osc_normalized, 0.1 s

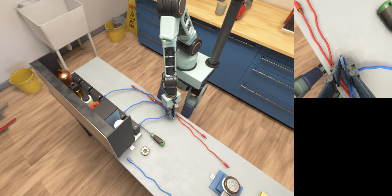R 306 122 31, 6 20 -98, 95 -31 -1, 13. Base. Camera 791 365 976, -42 -39 -82, -66 75 -2

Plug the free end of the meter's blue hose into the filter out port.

[0.033, -0.003, 0.083, 0.000, -0.003, -0.028, 1.00, 0.000, 0.000, 0.000]
